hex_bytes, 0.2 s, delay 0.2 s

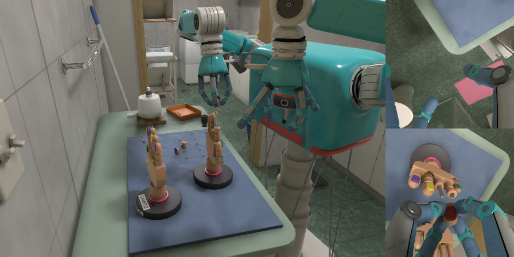R 60 251 736, 8 98 -17, -14 -16 -98, 12, tips 0 -14 122, 16 0 123, 0 11 123, -11 0 123. L 173 217 514, 1 100 0, -43 0 90, 47, tips 0 30 123, 95 0 110, 0 -30 123, -95 0 110. Base. Camera 526, -1 41 91, 100 1 0

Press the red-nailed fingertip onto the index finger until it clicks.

81982E86B87D77F9B1FFF800800800800800800800800800800800800800800800800800800A0F800800800800800800800800800800800800800800800
